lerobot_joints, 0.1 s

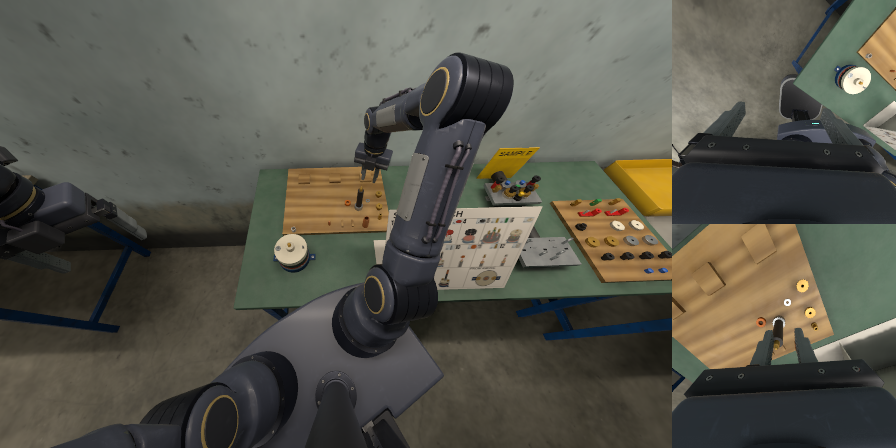R joints 19 27 -10 94 -17 52 34, 438 -426 168, 0 1 -100, -79 -62 0, 30. L joints -14 4 1 92 -19 89 16, 384 225 409, 0 0 -100, 0 -100 0, 110. Torso joints 587. Base. Head -32 59. Camera 30 -36 765, 44 -27 -86, -52 -85 0
{"right_j1.pos": 19.3, "right_j2.pos": 26.6, "right_j3.pos": -9.5, "right_j4.pos": 93.6, "right_j5.pos": -16.8, "right_j6.pos": 51.9, "right_j7.pos": 34.0, "right_grip.pos": 27, "left_j1.pos": -13.8, "left_j2.pos": 3.9, "left_j3.pos": 1.0, "left_j4.pos": 92.2, "left_j5.pos": -19.4, "left_j6.pos": 89.3, "left_j7.pos": 16.0, "left_grip.pos": 100, "t1.pos": 587.1, "forward.pos": 0.0, "left.pos": 0.0, "turn_left.pos": 0.0, "pan.pos": -31.6, "tilt.pos": 58.9}

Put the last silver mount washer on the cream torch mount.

{"right_j1.pos": 23.1, "right_j2.pos": 32.8, "right_j3.pos": -10.0, "right_j4.pos": 92.4, "right_j5.pos": -16.1, "right_j6.pos": 45.7, "right_j7.pos": 31.3, "right_grip.pos": 27, "left_j1.pos": -13.8, "left_j2.pos": 4.0, "left_j3.pos": 1.0, "left_j4.pos": 92.1, "left_j5.pos": -19.4, "left_j6.pos": 89.3, "left_j7.pos": 16.0, "left_grip.pos": 100, "t1.pos": 587.1, "forward.pos": 0.1, "left.pos": -0.1, "turn_left.pos": 0.0, "pan.pos": -31.5, "tilt.pos": 58.9}
